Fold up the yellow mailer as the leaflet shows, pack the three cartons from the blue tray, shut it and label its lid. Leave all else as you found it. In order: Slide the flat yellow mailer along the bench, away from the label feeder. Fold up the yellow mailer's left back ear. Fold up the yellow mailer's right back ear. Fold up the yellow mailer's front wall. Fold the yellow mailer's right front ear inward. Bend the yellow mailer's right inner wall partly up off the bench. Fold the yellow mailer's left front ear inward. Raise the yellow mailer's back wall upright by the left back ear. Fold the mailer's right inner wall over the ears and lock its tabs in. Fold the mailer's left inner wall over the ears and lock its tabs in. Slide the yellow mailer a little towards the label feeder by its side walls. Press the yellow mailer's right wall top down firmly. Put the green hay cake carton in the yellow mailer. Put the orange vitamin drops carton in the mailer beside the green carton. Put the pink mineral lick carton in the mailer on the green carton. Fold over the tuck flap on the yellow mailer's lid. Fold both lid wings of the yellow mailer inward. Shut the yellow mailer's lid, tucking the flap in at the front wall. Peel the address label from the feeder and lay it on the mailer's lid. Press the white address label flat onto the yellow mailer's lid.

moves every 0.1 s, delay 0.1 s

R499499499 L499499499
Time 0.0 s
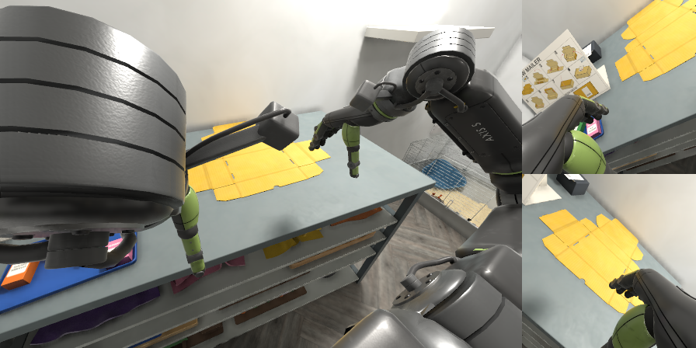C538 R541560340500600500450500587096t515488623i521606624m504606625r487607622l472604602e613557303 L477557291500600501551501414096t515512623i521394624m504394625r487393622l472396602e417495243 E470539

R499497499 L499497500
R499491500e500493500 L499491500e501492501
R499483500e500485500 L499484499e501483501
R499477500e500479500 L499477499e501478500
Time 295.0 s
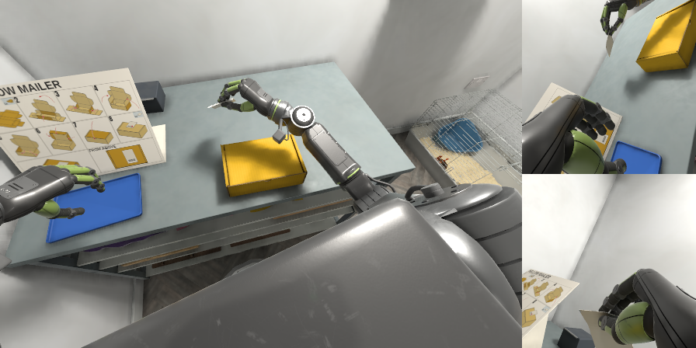C558 R480596366412543522467413535000t515542624i521555625m504552625r488550621l473550609e575615292 L409598294495597522457518412041t515481625i521425625m504424625r488424622l472422609e401609211 E476559

R531504477496501504500
R530504478496501505500e517504467
R530505477497501505500
R530505477497500504500
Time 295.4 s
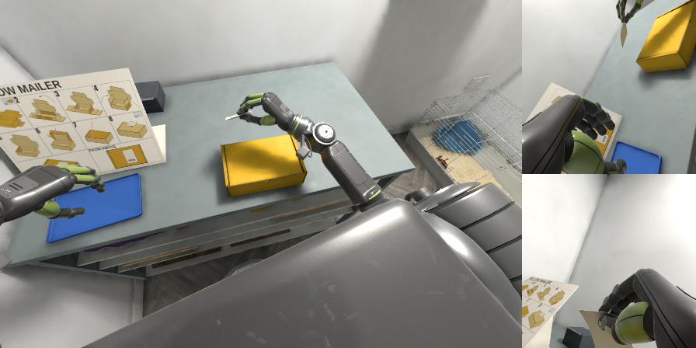C558 R493598356410538521473413540000t515542624i521555625m504552625r488550621l473550609e583617277 L409598294495597522457518412041t515481625i521425625m504424625r488424622l472422609e401609211 E476559

R529504477496500504500
R530505477496501504500
R530505477497501505500
R528505479497500504500
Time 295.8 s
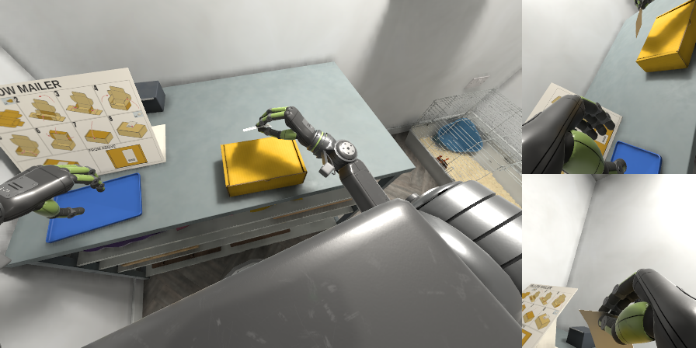C558 R506600346408534521478414545000t515542624i521555625m504552625r488550621l473550609e588618261 L409598294495597522457518412041t515481625i521425625m504424625r488424622l472422609e400609212 E476559

R516503487498500502500
hold
hold
R500500501
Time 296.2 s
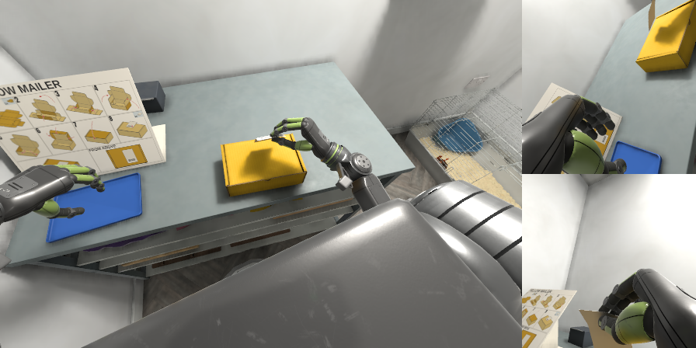C558 R513601340407531520482414548000t515542624i521555625m504552625r488550621l473550609e588617252 L409598294495597522457518412041t515481625i521425625m504424625r488424622l472422609e400609212 E476559

R500501501 L503499502499501500500t500493500i500506500m500506500r500506500l500507500
R499509505e497501505 L515498510496508501500t500487500i500512500m500512500r500512500l500513500
R498517509e492504507 L527497520492516501500i500512500m500512500r500512500l500513500
R499519508e490505504 L533496525490520501500i500508500m500508500e485481546
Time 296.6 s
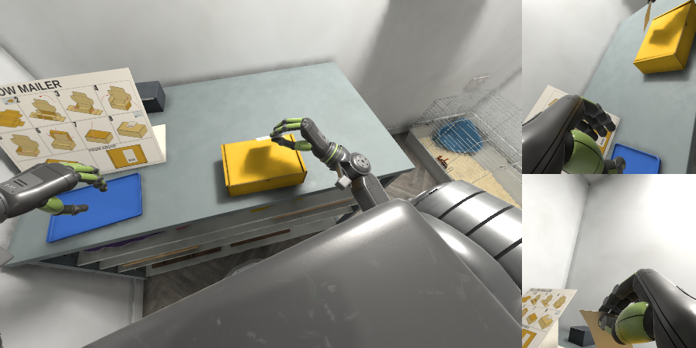C558 R513603341407531520482414548000t515542624i521555625m504552625r488550621l473550609e588617253 L412598296496598520452515414031t515476625i521430626m504430625r488430622l472428609e399608216 E476559

R499517502e492504499 L535497526490519501500t501494498i499503499m500501499r500506500l500505500e486477546
R501514495e494502494 L538498527491517501500t500497500i500504500m500504500e491476545
R502512490e495501490 L542500529492514500500t500494498i500504499m500502499e504483548
R503511489e496500489 L543503531495508500500t501487496i500508498m500504499
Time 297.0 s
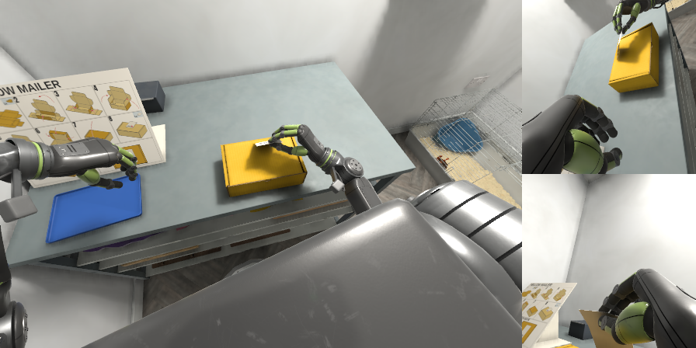C558 R513610342407531520482414548000t515542624i521555625m504552625r488550621l473550609e584619252 L425597305497600507432503427015t515467624i521438625m504437625r488438622l472437609e394598235 E476559

R503512489e497500490 L543506532497503499500t500499500i500501500m500501500
R502512490 L542508531500499499500t501495499i500503500m500502500
R502513491 L541510530502496499500t499506502i500497501m500499501
R502513492 L540511530505495499500t500495499i500503499m500502500
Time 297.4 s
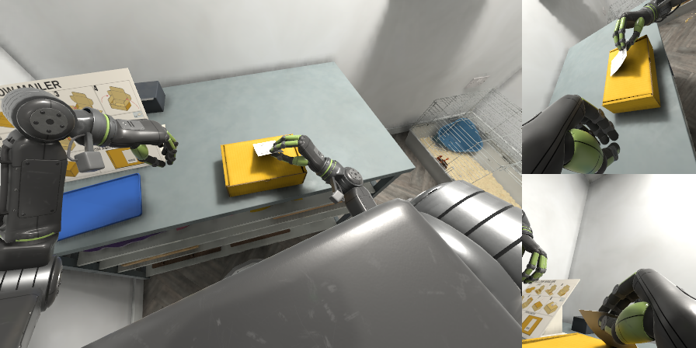C558 R514617338407531520482414548000t515542624i521555625m504552625r488550621l473550609e582619247 L446600321497600499425497434004t516461623i521443625m504440625r488440622l472438609e403597253 E476559

R501512492 L540512529507495500500t499506502i500497501m500500501
R500507495 L540513527510496500500i500498501e521505512
L541514527512496501500e511499510
L540514526513496501500e510498510
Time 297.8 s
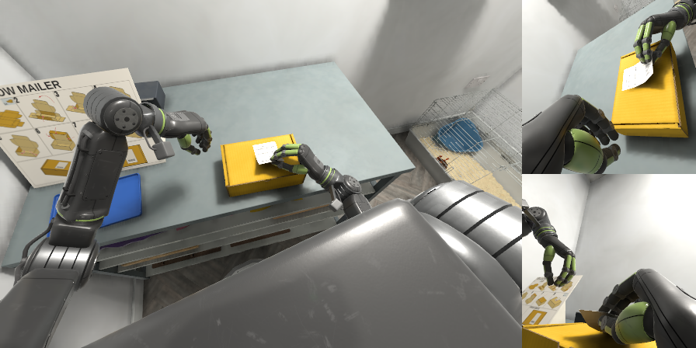C558 R514622335407531520482414548000t515542624i521555625m504552625r488550621l473550609e580620244 L464606334497600508429503430007t515463624i521442625m504441625r488440622l472438609e413599261 E476559

L537514524513497501500e518504508
L523508514509498500500e514506503
hold
L499499499
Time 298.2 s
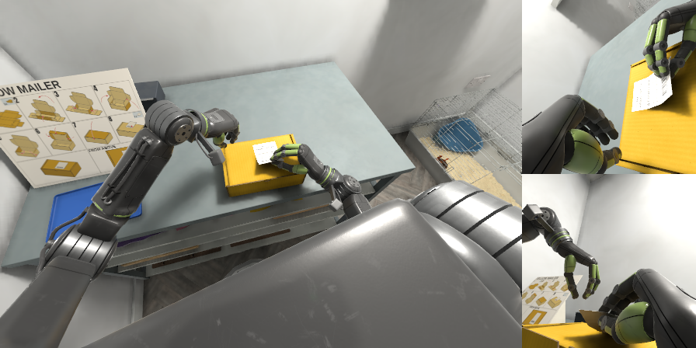C558 R514622335407531520482414548000t515542624i521555625m504552625r488550621l473550609e580620244 L478612345493597523432512428010t515466624i521441626m504440626r488440622l472438609e419599265 E476559

Ri499495498m500494496
hold
hold
L499499499
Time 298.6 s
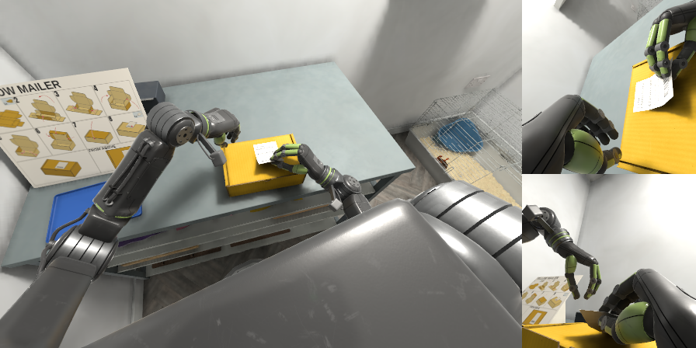C558 R514622335407531520482414548000t515542624i521555625m504551624r488550621l473550609e580620245 L479612345494597524432514428010t515466624i521441626m504440626r488440622l472438609e419599265 E476559

L498499499
hold
hold
hold
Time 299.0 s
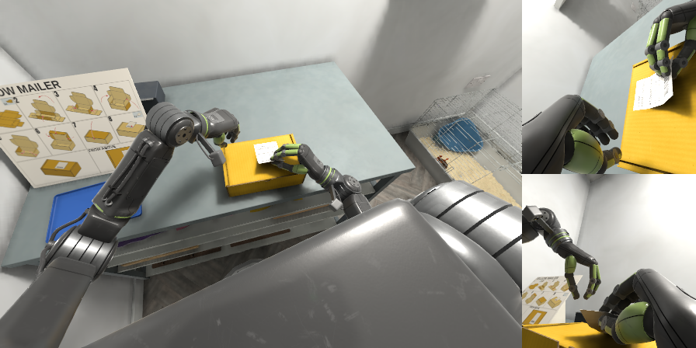C558 R514622335407531520482414548000t515542624i521555625m504551624r488550621l473550609e580620244 L478612345494597524432514428010t515466624i521441626m504440626r488440622l472438609e419599265 E476559

L515503502
L531507506
L538508507
L538508507
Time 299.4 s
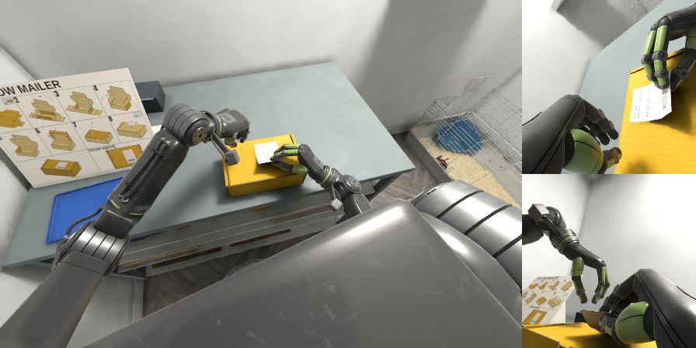C558 R514622335407531520482414548000t515542624i521555625m504551624r488550621l473550609e580620245 L485614347494597524432513428010t515466624i521441626m504440626r488440622l472438609e424600267 E476559

L537508507e522493514
L535508507e514486516
L528512505e509487513
L519516503e506492508
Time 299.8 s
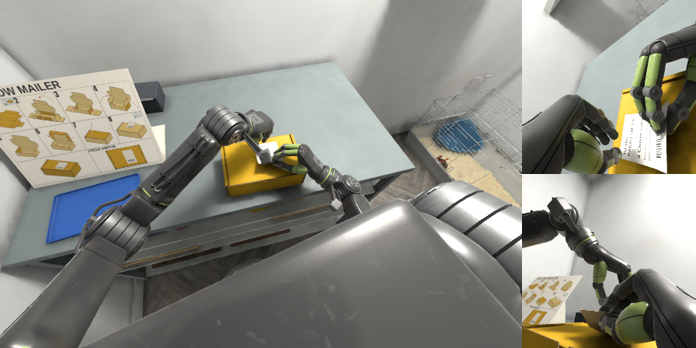C558 R514622335407531520482414548000t515542624i521555625m504551624r488550621l473550609e580620244 L503619351494597524432513428010t515466624i521441626m504440626r488440622l472438609e433597273 E476559

L509515501e502496504
L502512499e498499500
L499511498e497499500
L499510498e497499500
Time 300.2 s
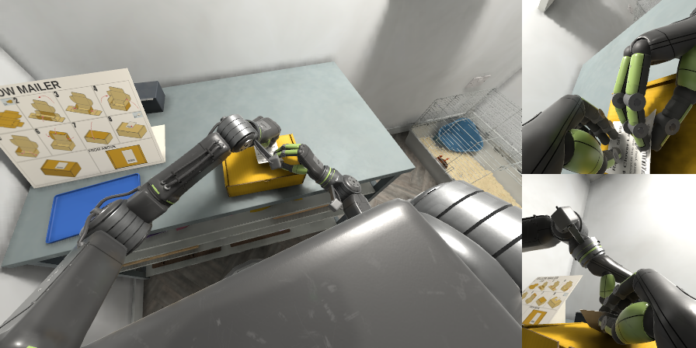C558 R514622335407531520482414548000t515542624i521555625m504551624r488550621l473550609e580620244 L507625352494597524432514428010t515466624i521441626m504440626r488440622l472438609e434594276 E476559

L498509499t501500500e498500500
hold
L498508500
Lt503501501
